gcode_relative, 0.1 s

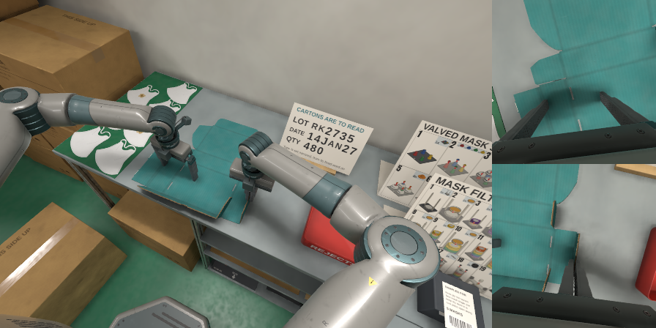R 618 -137 60, 5 0 -100, 5 -100 1, 4. L 628 156 15, 6 0 -100, -5 -100 0, 128. Base. Camera 245 -236 750, 57 19 -80, 41 -91 7

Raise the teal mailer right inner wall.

T1 G91 G1 X0.0 Y0.1 Z0.3 A0.0 B0.0 C0.0 S0.5
